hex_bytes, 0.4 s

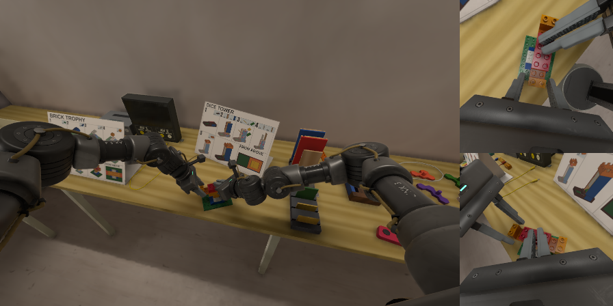R -50 584 459, -58 57 58, 71 1 70, 6. L -116 606 446, 41 90 11, 25 0 -97, 45. Base. Camera 698, 0 67 74, 100 0 0

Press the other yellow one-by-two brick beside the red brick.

8217FF7F280081280AED18028027F5800800800970800800800
